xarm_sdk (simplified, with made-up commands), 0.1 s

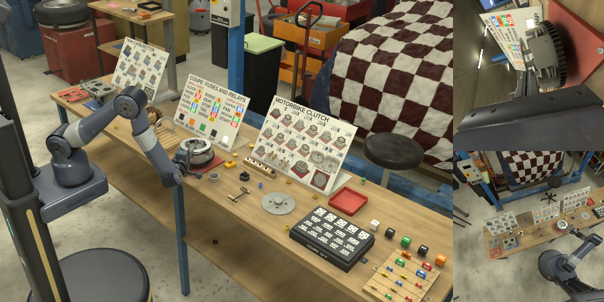R 476 -260 100, 86 50 -7, -6 -4 -100, 2. Base. Camera -509 -1438 1099, 60 59 -55, 70 -72 0
arm.set_servo_cartesian([475.9, -259.6, 99.9, -94.1, 0.0, -60.0])
arm.set_gripper_position(12)
base.move(0.0, 0.0, 0.0)

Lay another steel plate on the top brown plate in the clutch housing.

arm.set_servo_cartesian([476.2, -260.0, 94.8, -93.9, -0.1, -60.0])
arm.set_gripper_position(0)
